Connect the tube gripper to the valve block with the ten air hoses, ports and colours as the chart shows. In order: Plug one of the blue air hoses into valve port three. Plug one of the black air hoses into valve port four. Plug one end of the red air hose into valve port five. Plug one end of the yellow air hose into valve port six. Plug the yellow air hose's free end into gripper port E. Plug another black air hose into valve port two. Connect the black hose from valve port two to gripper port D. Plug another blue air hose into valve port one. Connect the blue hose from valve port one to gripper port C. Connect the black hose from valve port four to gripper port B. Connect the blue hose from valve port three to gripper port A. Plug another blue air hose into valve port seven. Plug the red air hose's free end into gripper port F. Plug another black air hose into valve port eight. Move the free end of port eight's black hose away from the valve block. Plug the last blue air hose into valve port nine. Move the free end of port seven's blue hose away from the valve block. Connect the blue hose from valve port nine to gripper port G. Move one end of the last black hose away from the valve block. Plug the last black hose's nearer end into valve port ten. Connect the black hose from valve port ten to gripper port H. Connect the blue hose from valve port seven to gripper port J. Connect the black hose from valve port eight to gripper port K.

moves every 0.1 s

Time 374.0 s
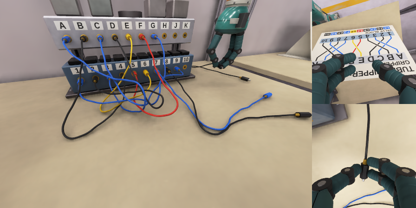C535 R557526344501600500597499523007t500488645i512513646m488512646e603442294 L383460222500600500400500494026t500522646i512479647m488479647e385436155 E480535

R521469468499463500500t500517492i500486494m500486494
R521470468499463499500t500517492
R521470468500463499500
R520471469500463500500
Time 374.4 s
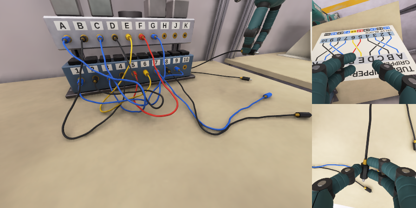C535 R566513330501600502570498572007t500488645i512512646m488512646e618438281 L383460222500600500400500494026t500522646i512479647m488479647e385436155 E480535

R519472471499462500500
R516476474499462499500
R512479478500463499500
R508483483500463500500
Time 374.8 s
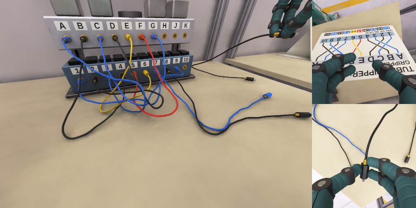C535 R573502319501600503519497598007t500488644i512512646m488512646e628439269 L383460222500600500400500494026t500522646i512479647m488479647e385436155 E480535

R505486486500462500500
R501491490500463500500
R497495494500463500500
R492500499500463500500
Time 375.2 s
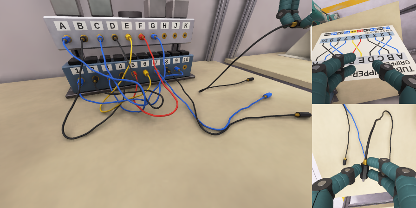C535 R573499315499600504463496593007t500488644i512512646m488512646e631440264 L383460222500600500400500494026t500522646i512479647m488479647e385436155 E480535

R489504504500462500500e493496508
R485508509500463501500e490493512
R480512513500463501500
R475518518500462501500t500512495i500490496m500490496
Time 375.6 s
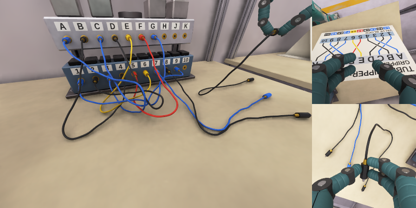C535 R565503320497600503419496558007t500488645i512512646m488512646e627438270 L383460222500600500400500494026t500522646i512479647m488479647e385437155 E480535

R472522522501462501500
R470523525501463501500i500489496m500489496
R469525526500463501500t500515493i500488495m500488495
R468526527500463501500t500513494i500489496m500489496e466507533
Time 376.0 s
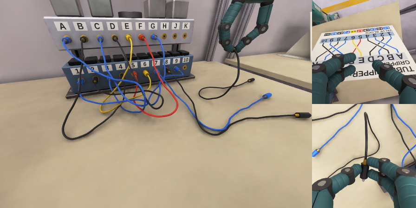C535 R551514330495600500400495505007t500488645i512512646m488512646e614439284 L383460222500600500400500494026t500522646i512479647m488479647e385437155 E480535

R468526527501463502500t500515493i500488495m500488495e465508530
R470528528501466502500t500516492i500487494m500486494
R472530529501472501500t500517491i500486494
R479530527501482500500
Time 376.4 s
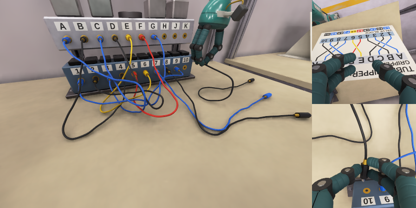C535 R538527342494600497409493460007t500489644i512512646m488512646e598445297 L383460222500600500400500494026t500522646i512479647m488479647e385437155 E480535

R485528525501490500500t500517492
R491523519
R495516513
R498507507t500514493i500488495m500488495
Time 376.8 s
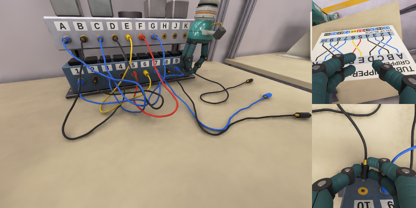C535 R535535350494600497411493455007t500488644i512512646m488512646e589452302 L383460222500600500400500494026t500522646i512479647m488479647e385437155 E480535

R500502502t500511495i500490496m500490496
hold
hold
Rt500512495
hold
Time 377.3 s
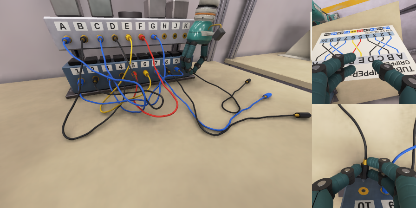C535 R535535350494600497411493455007t500488645i512512646m488512646e589453302 L383460222500600500400500494026t500522646i512479647m488479647e385437155 E480535

R499499502500499500500
R498498505500498500500
R497498507499498500500
R497498508499498500500
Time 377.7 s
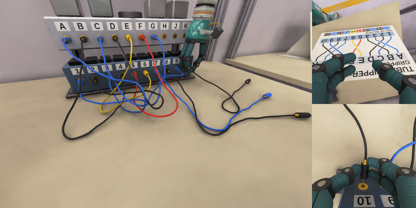C535 R534535352494600496412493453007t500488645i512512646m488512646e587453303 L383460222500600500400500494026t500522646i512479647m488479647e385437155 E480535

R497498507
R498499506
R498500505
R498500505
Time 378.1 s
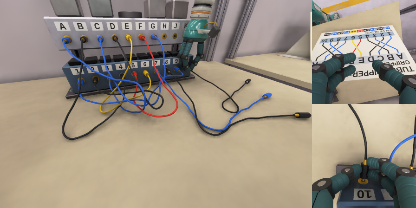C535 R533534355494600496412493452007t500488645i512512646m488512646e585454304 L383460222500600500400500494026t500522646i512479647m488479647e385437155 E480535

R498499506
R498499507t500514494i500489496m500488496e493498501
R498499509t500516493i500487495m500487495
R497498510t500517492i500486495m500485494
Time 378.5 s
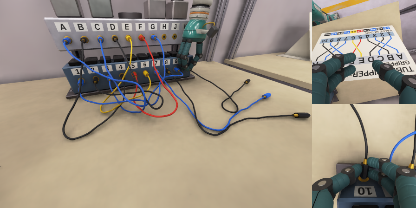C535 R532535356494600495413493452007t500489645i512513646m488513647e582455305 L383460221500600500400500494026t500522646i512479647m488479647e385437155 E480535

R497499511i500485494
R497498513
R497497513
R497497510
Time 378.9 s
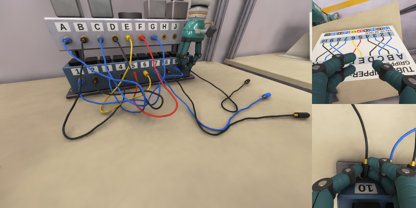C535 R532535358495600494413493452007t500489644i512513647m488513647e580456305 L383460222500600500400500494026t500522646i512479647m488479647e385437155 E480535

R497496510
hold
hold
R498497506
R499498502
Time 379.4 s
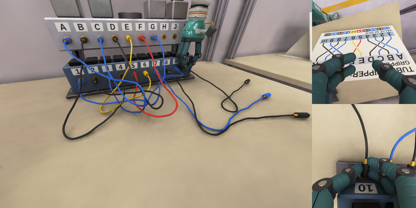C535 R532534357495600495413493452007t500489645i512513646m488513647e581456305 L383460221500600500400500494026t500522646i512479647m488479647e385437155 E480535

R500499499
R500500497
R500500497t500511495i500490496m500489496
Rt500500498i500499498m500499498
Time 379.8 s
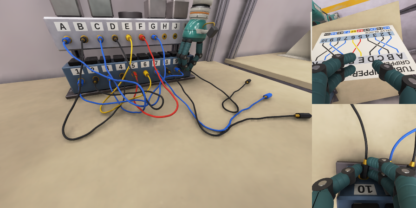C535 R532535356494600496412493452007t500489645i512512646m488513647e583455304 L383460222500600500400500494026t500522646i512479647m488479647e385437155 E480535

Rt500493501i500505500m500505500
Rt500492501i500507501m500506500
Rt500492501m500506500
Rt500496500m500503500
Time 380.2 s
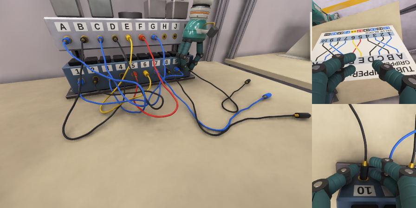C535 R532534356494600496412493452020t500481646i512518647m488518647e583455304 L383461222500600500400500494026t500522646i512479647m488479647e385437155 E480535

Rt500499500i500501500m500501500
Rt500501500
R500499500
R500498499
R502494495
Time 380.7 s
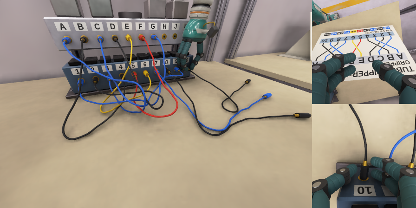C535 R532534356494600496412493452022t500480645i512519647m488519647e583454304 L383460222500600500400500494026t500522646i512479647m488479647e385437155 E480535

R505488489
R510478482500503500500
R516470479500507500500
R525464487500515499500e527475483
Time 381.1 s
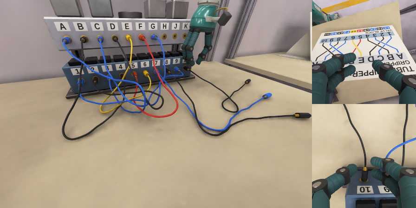C535 R537525349494600497410493457021t500480645i512519647m488519647e593448300 L383460222500600500400500494026t500522646i512479647m488479647e385437155 E480535

R533463496500524499500t500499500i500501500m500501500
R540472504500530499500
R548484508500533498500i500501500
R555497510499535498500t500499500i500501500m500501500
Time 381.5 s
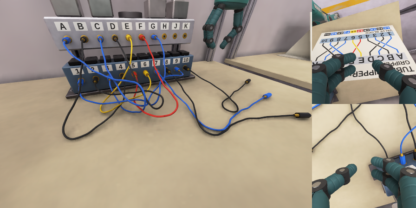C535 R554513350495600500400495498023t500479646i512520647m488520647e604441293 L383460222500600500400500494026t500522646i512479647m488479647e385437155 E480535

R558507511499535498500t500499500i500501500m500501500e520501487
R558514510499533498500t500499500e516503490
R555517510500531498500t500499500i500501500m500501500e514507492
R556520510500531498500t500499500e511509495
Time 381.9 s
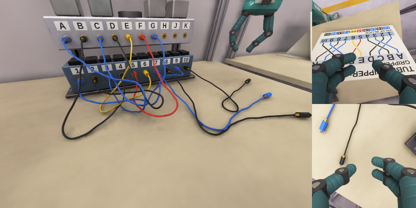C535 R579518355498600501412497547025t500478646i512520647m488521647e612443288 L383460222500600500400500494026t500522646i512479647m488479647e385437155 E480535

R553524508499529498500
R540529506499522498500
R525532505500514499500
R512528502
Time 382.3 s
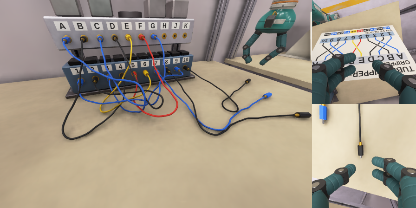C535 R597530358499600500433500574026t500478646i512521647m488521647e613449289 L383460222500600500400500494026t500522646i512479647m488479647e385437155 E480535

R503520501
R499510500501500500500
R500504500
hold
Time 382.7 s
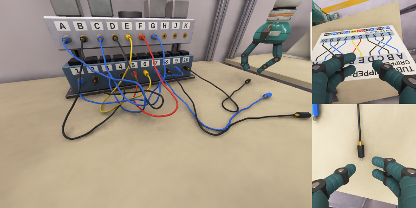C535 R598536358499600500434499575026t500478646i512521647m488521647e613451289 L383460222500600500400500494026t500522646i512479647m488479647e385437155 E480535

R500500500
R499500499
R497505496500500499500
R495511492501500498500t500501500i500498500m500499500
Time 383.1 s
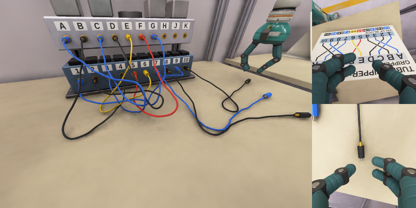C535 R598537358500600500434500575026t500478646i512521647m488521647e614451289 L383460222500600500400500494026t500522646i512479647m488479647e385437155 E480535

R493518489501500498500i500499500
R492523489501499498500t500503500i500497500m500497500e499501501
R494522493t500505499i500496499m500496499
R498516498t500502500i500499500m500498500
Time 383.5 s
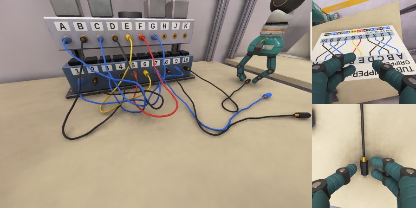C535 R595546353503600502433501575021t500481645i512518647m488519646e613452289 L383460222500600500400500494026t500522646i512479647m488479647e385437155 E480535

hold
R501504499
Rt500504500i500497501m500496500
hold
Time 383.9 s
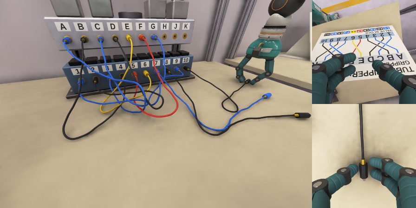C535 R595547354502600502434500575018t500482645i512517646m488517646e613453290 L383461222500600500400500494026t500522646i512479647m488479647e385437155 E480535

R501505499m500495500
Rt500504500i500496500m500495500
Rt500504500m500495500
Rt500499500i500496500m500501500
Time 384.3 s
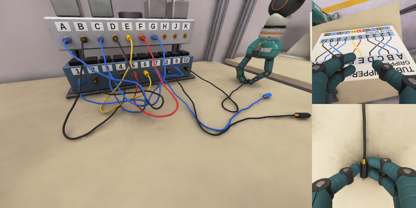C535 R595547354502600502434500575011t500486645i512514646m488513647e613453290 L383461222500600500400500494026t500522646i512479647m488479647e385437155 E480535

Rt500503499i500498500m500497499
Rt500510495i500493497m500491496
Rt500517492i500488495m500486494
Rt500518492i500487495m500486494
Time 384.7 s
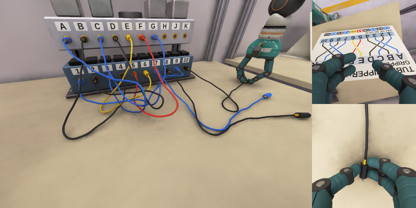C535 R595547354502600502434500575008t500487644i512512645m488512646e613453290 L383460222500600500400500494026t500522646i512479647m488479647e385437155 E480535

R501504499500500499500
hold
hold
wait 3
R501496499
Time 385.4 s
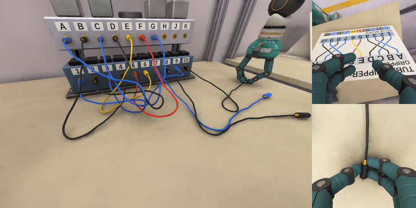C535 R595547354503600503434500575007t500488644i512512645m488512646e613453290 L383460222500600500400500494026t500522646i512479647m488479647e385437155 E480535

R500486499
R494470498500497500500t500514493i500490496m500488495
R485460493500493501500t500511495i500492497m500490496
R473458488500487501500
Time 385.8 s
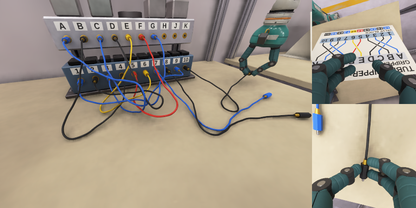C535 R592535352502600503430500571007t500488644i512513646m488512646e616448286 L383460222500600500400500494026t500522646i512479647m488479647e385437155 E480535

R463461483500482501500t500512495i500491497e503480490
R458462481501480501500
R457462481500479501500t500514494i500490496m500488496
R456461481500478501500t500512494i500491496m500489496
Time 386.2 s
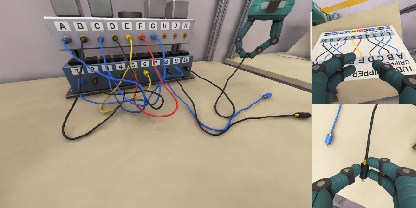C535 R574518344500600505412498548007t500488644i512513646m488512646e617440282 L383460222500600500400500494026t500522646i512479647m488479647e385437155 E480535

R455462481500478502500t500514494i500490496m500488495
R454464482500478502500t500516492i500488495m500486494
R453466484499477502500t500517492i500487495e483486508
R450469488499476502500t500514493i500489496m500488495e477486512
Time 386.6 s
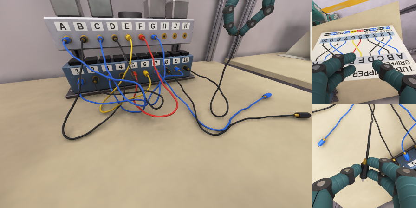C535 R554502336496600505401496515007t500488644i512512646m488512646e612435284 L383460222500600500400500494026t500522646i512479647m488479647e385437155 E480535

R447475492500475502500t500511495i500492497m500490496e471488516
R447488499500475502500e465494521
R449499508500476502500e462500523
R452512517499478502500e459507524
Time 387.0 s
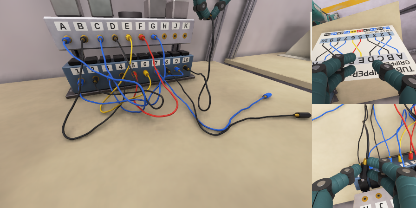C535 R531495335493600502403493477007t500488644i512513646m488512646e598432292 L383460222500600500400500494026t500522646i512479647m488479647e385437155 E480535

R456521523499481502500e456512524
R465523527500486502500t500512495i500491497m500489496
R475524528500491501500t500514494i500489496m500488495
R485518524t500516492i500488495m500486494
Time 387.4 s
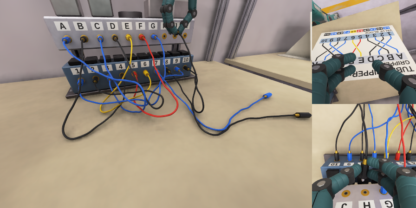C535 R515505346491600499411491456007t500488645i512512646m488512646e580439301 L383460222500600500400500494026t500522646i512479647m488479647e385437155 E480535

R492512517t500517492i500487495
R497506509t500515494i500489496m500487495
R500502503501500500500t500511495i500492497m500490496
hold
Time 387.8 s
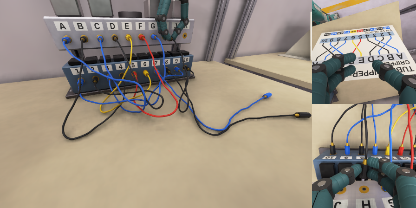C535 R513508350490600499411491455007t500488645i512513646m488512646e576442303 L383460222500600500400500494026t500522646i512479647m488479647e385437155 E480535

R500500500t500512495i500491497m500489496
hold
hold
R498499503500499500500
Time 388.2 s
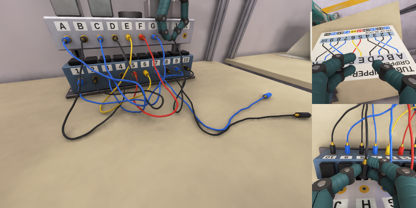C535 R513508350490600499411491455007t500488645i512513646m488512646e576442303 L383460222500600500400500494026t500522646i512479647m488479647e385437155 E480535

R497498506500498500500
R496499506500497500500
R496499506500497499500
R497499506
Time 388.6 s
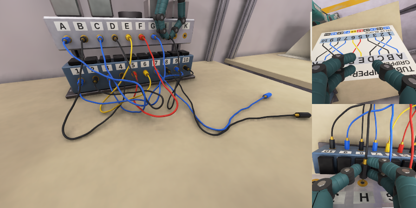C535 R511507353491600499413492452007t500488645i512513646m488512646e572443304 L383460222500600500400500494026t500522646i512479647m488479647e385437155 E480535

R498500506
R498500505
R498499506
R498499507t500514494i500489496m500487495
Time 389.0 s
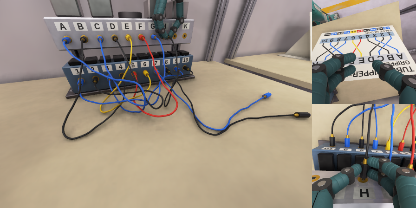C535 R510507355492600498413492452007t500488645i512513646m488512647e569444305 L383460222500600500400500494026t500522646i512479647m488479647e385437155 E480535

R498500509t500516493i500488495m500486494
R498500510t500518491i500486494m500484493
R498499511501500501500
R497499512
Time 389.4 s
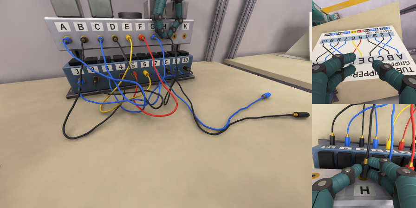C535 R510507357491600498413491451007t500489644i512513646m488512647e567445305 L383460222500600500400500494026t500522646i512479647m488479647e384437156 E480535

R497499514
R497498511
R497497511
hold
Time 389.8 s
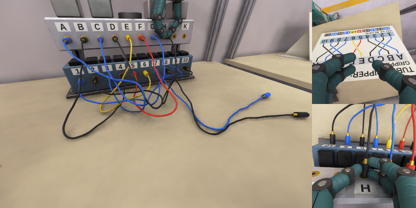C535 R509507357492600497413491451007t500489644i512514646m488512647e566446306 L383460221500600500400500494026t500522646i512479647m488479647e384437156 E480535

hold
hold
hold
hold
R498498507
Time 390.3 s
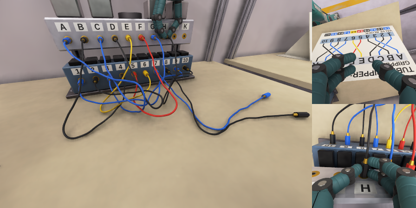C535 R510507357492600497413491451007t500489644i512513646m488512647e566446306 L383460221500600500400500494026t500522646i512479647m488479647e384437156 E480535

R499499503
R500500500e506494498
R500501497t500516492m500484493
R500500497t500511495i500490496m500489495
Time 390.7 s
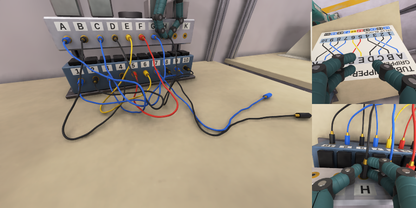C535 R510507356491600499413491451007t500489645i512513646m488512647e569444304 L383460222500600500400500494026t500522646i512479647m488479647e385437155 E480535

Rt500500499i500499499m500499498
Rt500493501i500505500m500506500
R501500498t500492501i500506500m500507500
Rt500493501
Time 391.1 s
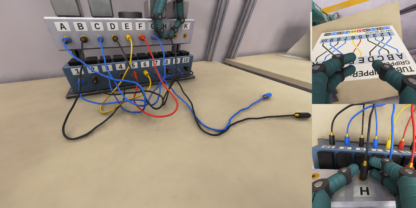C535 R510507355491600499413491451018t500482645i512517646m488517646e569444304 L383460222500600500400500494026t500522646i512479647m488479647e385437155 E480535

Rt500497500m500503500
hold
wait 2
R500498499
R502493494m500499500
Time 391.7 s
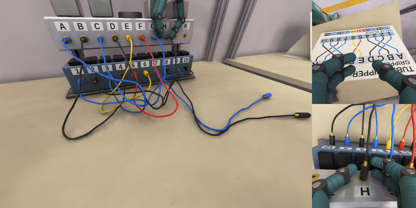C535 R510507355491600499413491451022t500480645i512519646m488519646e570443304 L383460222500600500400500494026t500522646i512479647m488479647e385437155 E480535

R505487488500501500500
R513480479500503500500
R523477473499507500500m500501500
R538481475499516499500m500501500e543480482
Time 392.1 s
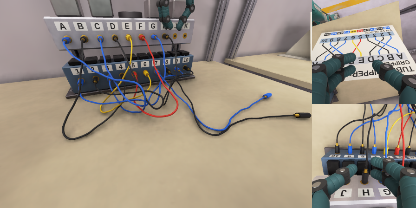C535 R516499347491600499410492456021t500480645i512519646m488518646e580437301 L383460222500600500400500494026t500522646i512479647m488479647e385437155 E480535

R551489479499525498500t500499500
R559494482499530498500
R561498484499531498500i500501500m500501500
R560505484499532498500
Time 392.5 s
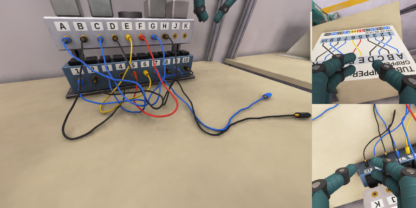C535 R541496339494600502400494497023t500479645i512519646m488519646e602433290 L383460222500600500400500494026t500522646i512479647m488479647e385437155 E480535

R559513484499533498500t500499500i500501500m500501500
R557521485498533498500e539507471
R555527486498532498500i500501500m500501500e532508473
R552532487498531499500
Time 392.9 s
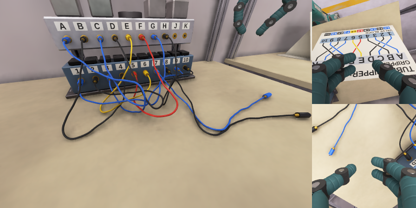C535 R566504333497600503411496546025t500478645i512520646m488520646e620437278 L383460222500600500400500494026t500522646i512479647m488479647e385437155 E480535

R550535487498531499500t500499500i500501500m500501500
R548539487498531499500
R544538488499528499500
R535540491499521499500
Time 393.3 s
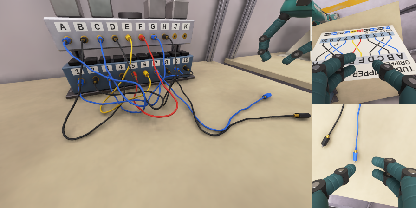C535 R587521327499600501441499580026t500478645i512521646m488521647e630442268 L383461222500600500400500494026t500522646i512479647m488479647e385437155 E480535

R523540494499514499500
R511532498500507499500
R503523500500502500500
R500512500
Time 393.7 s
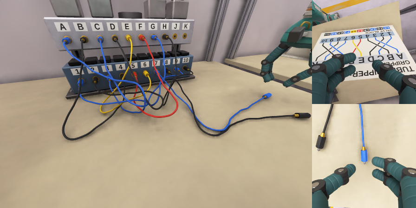C535 R594536326500600500452500588026t500478645i512521646m488521647e630445269 L383461222500600500400500494026t500522646i512479647m488479647e385437155 E480535

hold
hold
hold
R498505499501500499500
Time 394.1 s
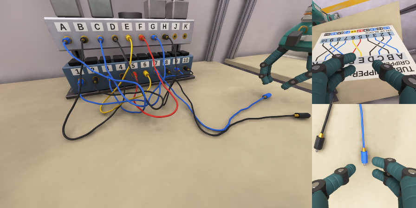C535 R594536326500600500452500588026t500478645i512521646m488521647e630445269 L383461222500600500400500494026t500522646i512479647m488479647e385437155 E480535

R496512498501500498500
R495519498501500498500t500504499i500497499m500497499
R496523498501500498500t500503500i500497500m500497500e493502513
R498520498t500503499m500497499
